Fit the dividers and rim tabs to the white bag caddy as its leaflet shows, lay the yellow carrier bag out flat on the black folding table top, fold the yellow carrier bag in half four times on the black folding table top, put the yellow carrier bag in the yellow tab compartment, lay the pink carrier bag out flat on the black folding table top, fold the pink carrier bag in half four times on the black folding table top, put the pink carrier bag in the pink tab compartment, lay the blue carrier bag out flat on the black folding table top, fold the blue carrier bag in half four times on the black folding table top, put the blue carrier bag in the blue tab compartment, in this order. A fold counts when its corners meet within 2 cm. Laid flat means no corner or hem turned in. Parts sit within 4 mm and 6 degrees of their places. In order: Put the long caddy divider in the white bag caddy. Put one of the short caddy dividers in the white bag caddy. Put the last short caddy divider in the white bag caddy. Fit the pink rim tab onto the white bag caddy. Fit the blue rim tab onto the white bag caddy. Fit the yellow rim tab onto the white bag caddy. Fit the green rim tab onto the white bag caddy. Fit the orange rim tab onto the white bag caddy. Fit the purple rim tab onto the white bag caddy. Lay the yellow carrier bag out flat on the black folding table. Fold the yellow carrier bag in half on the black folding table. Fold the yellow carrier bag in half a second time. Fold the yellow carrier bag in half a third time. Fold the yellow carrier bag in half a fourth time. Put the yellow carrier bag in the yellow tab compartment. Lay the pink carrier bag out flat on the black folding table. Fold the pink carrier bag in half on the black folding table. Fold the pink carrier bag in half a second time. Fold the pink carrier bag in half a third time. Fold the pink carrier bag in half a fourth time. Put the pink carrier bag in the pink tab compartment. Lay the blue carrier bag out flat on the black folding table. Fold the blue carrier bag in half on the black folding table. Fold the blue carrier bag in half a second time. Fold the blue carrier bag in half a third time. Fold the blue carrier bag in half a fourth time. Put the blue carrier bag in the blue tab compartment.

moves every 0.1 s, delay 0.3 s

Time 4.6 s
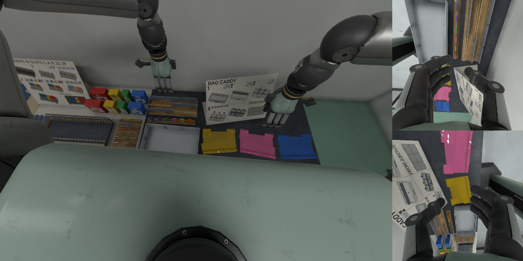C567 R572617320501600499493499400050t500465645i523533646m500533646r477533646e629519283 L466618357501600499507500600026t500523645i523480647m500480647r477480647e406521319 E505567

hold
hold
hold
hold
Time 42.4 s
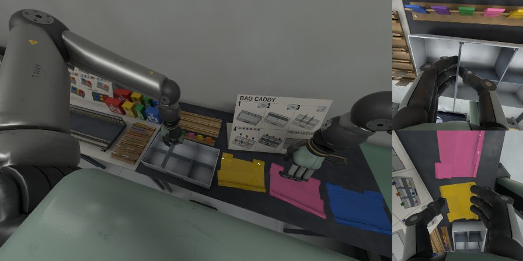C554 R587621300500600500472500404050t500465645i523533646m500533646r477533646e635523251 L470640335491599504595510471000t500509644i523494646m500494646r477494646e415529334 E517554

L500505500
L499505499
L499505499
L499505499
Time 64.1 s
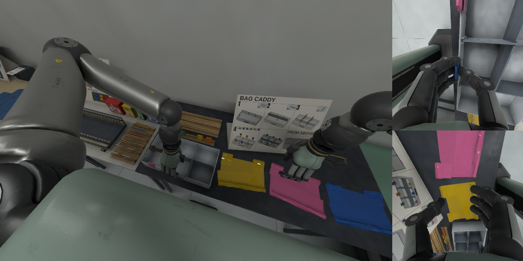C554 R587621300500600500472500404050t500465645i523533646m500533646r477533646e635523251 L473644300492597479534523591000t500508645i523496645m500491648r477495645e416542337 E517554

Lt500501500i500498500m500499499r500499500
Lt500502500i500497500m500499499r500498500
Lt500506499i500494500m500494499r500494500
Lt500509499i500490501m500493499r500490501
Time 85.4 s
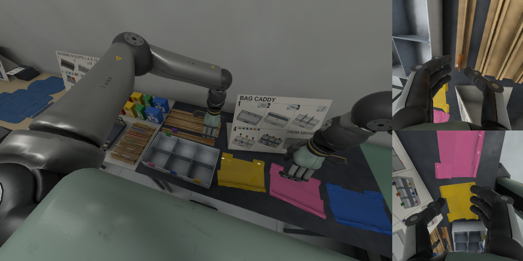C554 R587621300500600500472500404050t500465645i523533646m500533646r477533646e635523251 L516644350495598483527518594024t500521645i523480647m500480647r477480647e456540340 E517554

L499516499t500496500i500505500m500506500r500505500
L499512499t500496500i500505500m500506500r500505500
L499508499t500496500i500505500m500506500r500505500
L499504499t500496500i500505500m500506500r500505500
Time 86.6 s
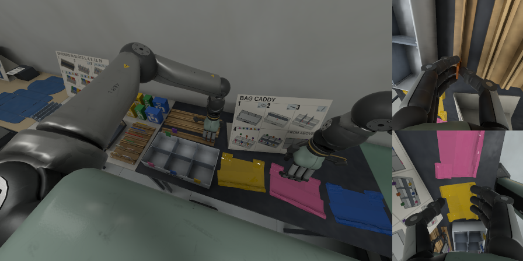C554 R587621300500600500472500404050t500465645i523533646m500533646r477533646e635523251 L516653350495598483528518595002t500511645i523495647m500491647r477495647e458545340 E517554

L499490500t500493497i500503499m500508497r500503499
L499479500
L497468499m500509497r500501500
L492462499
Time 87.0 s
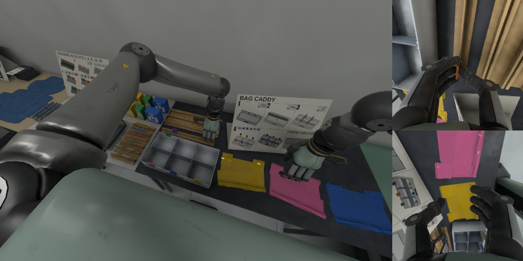C554 R587621300500600500472500404050t500465645i523533646m500533646r477533646e635523251 L516652350495598483528518594000t500510644i523497645m500493647r477497645e458545340 E517554

L477470501e479480500
L462483504499501500500e470483500
L452493505498502501500e464490500
L452498503
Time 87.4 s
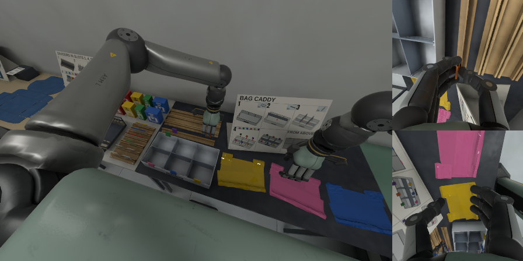C554 R587621300500600500472500404050t500465645i523533646m500533646r477533646e635523251 L514639350495598483528517595000t500510644i523498645m500493648r477498645e454538340 E517554

L459500492499501500500
L467502482499501500500
L481504481
L492506485
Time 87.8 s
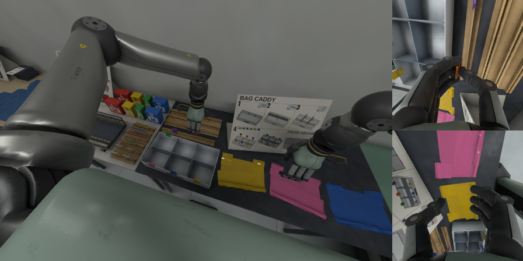C554 R587621300500600500472500404050t500465645i523533646m500533646r477533646e635523251 L497636351494598482529519594000t500510644i523498645m500493648r477498645e438533340 E517554

L498504492
hold
hold
L499500499
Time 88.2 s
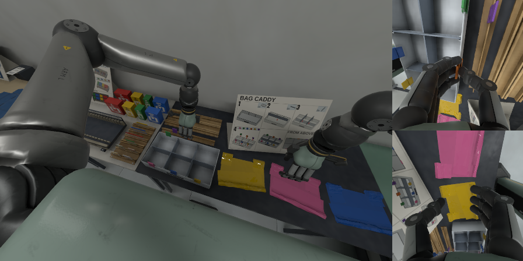C554 R587621300500600500472500404050t500465645i523533646m500533646r477533646e635523251 L488638344494598481530520593000t500510644i523499645m500493648r477498645e428534339 E517554

hold
hold
L500499499499500501500
L500500497498500501500
L499500497498500501500
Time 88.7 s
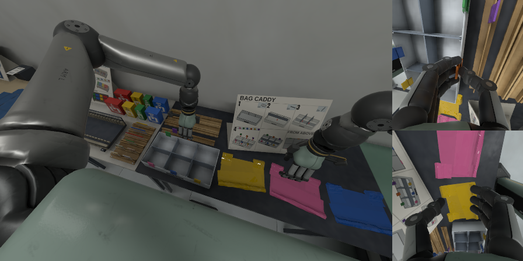C554 R587621300500600500472500404050t500465645i523533646m500533646r477533646e635523251 L487639344494598481530520593000t500510644i523499645m500493648r477498645e428534339 E517554

hold
L499500499
L499503499
L499505499
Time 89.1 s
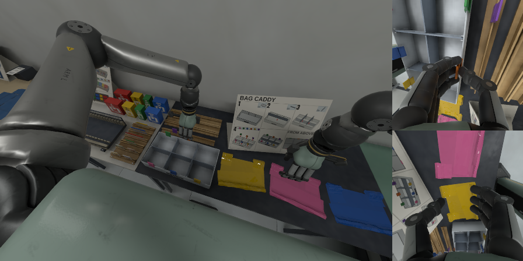C554 R587621300500600500472500404050t500465645i523533646m500533646r477533646e635523251 L487639343493597479529523593000t500510644i523499645m500493648r477498645e429534339 E517554

L499505499
L500505499
L500505499
L499505499
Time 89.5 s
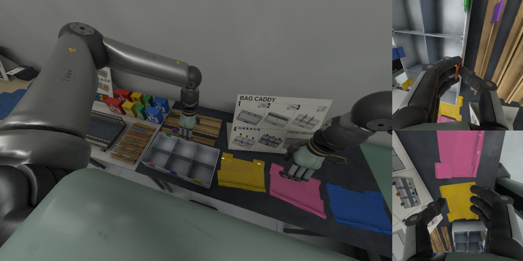C554 R587621300500600500472500404050t500465645i523533646m500533646r477533646e635523251 L487640343492597479529523593000t500510644i523499645m500493648r477498645e430535339 E517554

L499504499
L499504500m500510496
L500503500
L500502499
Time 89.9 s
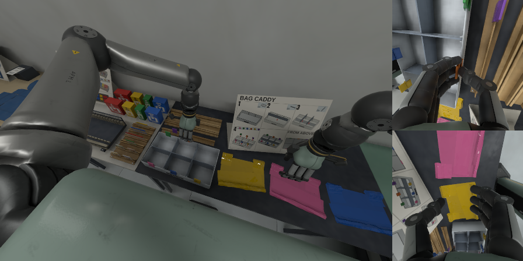C554 R587621300500600500472500404050t500465645i523533646m500533646r477533646e635523251 L487643343492597478529523593000t500510644i523499645m500493648r477498645e430537340 E517554

hold
L499499499
hold
Lt500497499m500505498
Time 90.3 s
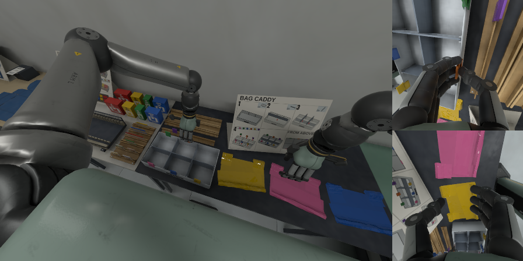C554 R587621300500600500472500404050t500465645i523533646m500533646r477533646e635523251 L488644343493597479529523593000t500510644i523499645m500493648r477498645e430538340 E517554

Lt500501500m500500501
Li500499500m500499500r500499500
Lt500501500
Lt500501500i500498500m500499499r500498500
Lt500502500i500497500m500498499r500497500
Lt500506500i500493500m500494499r500493500
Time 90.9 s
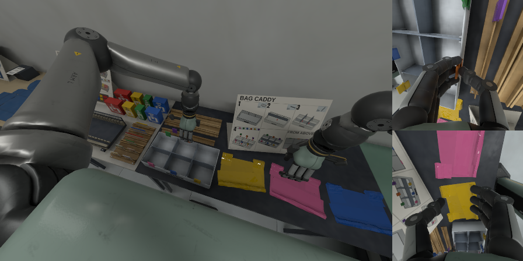C554 R587621300500600500472500404050t500465645i523533646m500533646r477533646e635523251 L487644343493597479529523593001t500510644i523499645m500492648r477498645e430538340 E517554

Lt500509500i500487501m500490499r500488501
Lt500511500i500485501m500490499r500486501
Lt500508500r500489501
Lt500504501i500493501r500493501
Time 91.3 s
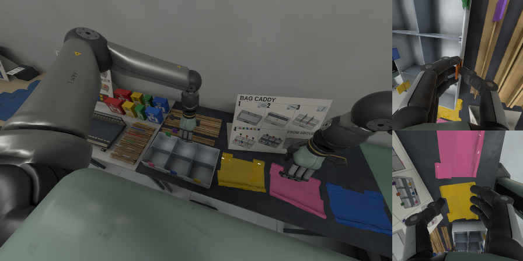C554 R587621300500600500472500404050t500465645i523533646m500533646r477533646e635523251 L487644343493597479529523593006t500513644i523495645m500489647r477495645e430538340 E517554

hold
L499490499
L498476500t500499500
L490473509
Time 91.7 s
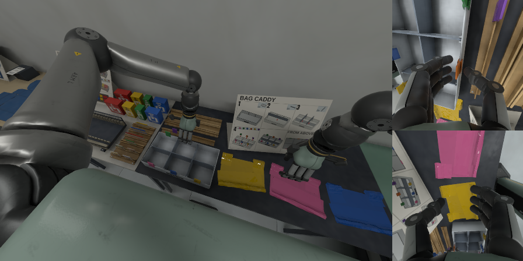C554 R587621300500600500472500404050t500465645i523533646m500533646r477533646e635523251 L487644343493597479529523593024t500522644i523482646m500481646r477483646e430538340 E517554

L476481522501499499500e484485494
L466491533502498499500e480491494
L462499537503498499500
L465507534
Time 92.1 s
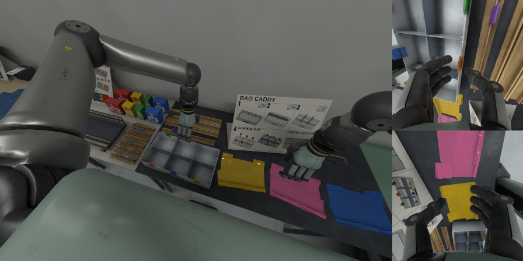C554 R587621300500600500472500404050t500465645i523533646m500533646r477533646e635523251 L486636345493597479529522593025t500522645i523480647m500480646r477481646e428533339 E517554

L472515527502499499500
L482519518
L491521507
L499515500
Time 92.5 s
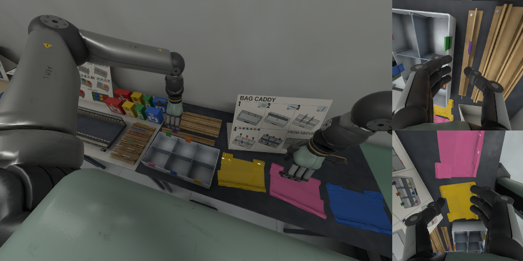C554 R587621300500600500472500404050t500465645i523533646m500533646r477533646e636523251 L471636360495598482527519594025t500522645i523480647m500480646r477481646e419532336 E517554

L500506498
hold
hold
L500500499t500499500i500501500
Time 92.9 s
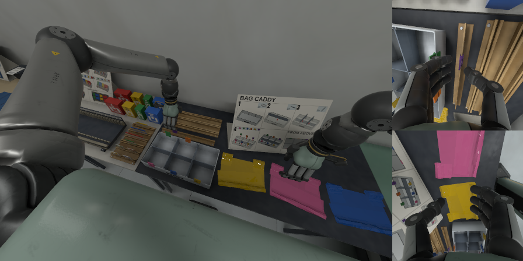C554 R587621299500600500472500404050t500465645i523533646m500533646r477533646e635523251 L466644364495598482527518595025t500522645i523480647m500480646r477481646e418536336 E517554

L500505500t500496500i500504500m500503500r500503500
L500511500t500494500i500505500m500504500r500504500
L499515499i500505500m500504500r500505500
L499515499t500495500i500505500m500504500r500505500
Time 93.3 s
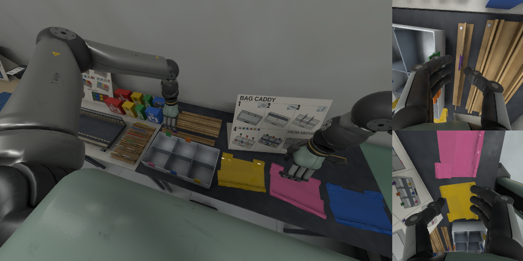C554 R587621300500600500472500404050t500465645i523533646m500533646r477533646e635523251 L466644365495598483527518595025t500522645i523480647m500480646r477481646e418537337 E517554

L499512499t500495500i500505500m500504500r500505500
L499508499t500495500i500505500m500504500r500505500
L500503499t500495500i500505500m500504500r500505500
L500501499t500495500i500505500m500504500r500505500
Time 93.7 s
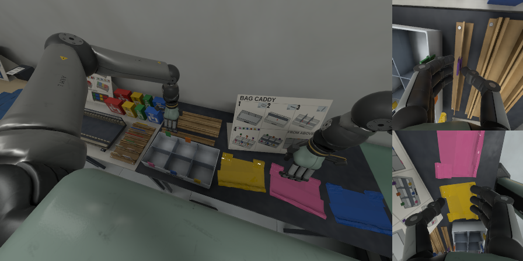C554 R587621300500600500472500404050t500465645i523533646m500533646r477533646e635523251 L466650365495598483527518595015t500516645i523486647m500484646r477485646e419540337 E517554

Lt500495500i500506500m500504500r500505500
Lt500495500m500505500r500505500
Lt500496500m500505500
Lt500498498i500501499m500501499r500501499
